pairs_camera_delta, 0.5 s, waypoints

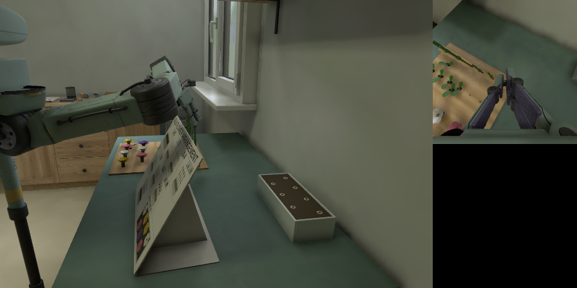R -88 -101 1132, 41 67 62, 67 24 -70, 4. Base. Camera 465, 2 -95 -31

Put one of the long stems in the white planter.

position x=+138 y=+25 z=-128 rotation rx=-1.5 ry=+11.7 rz=+5.4 grip=-4 | base forward=+0 left=+0 turn_left=+0.0
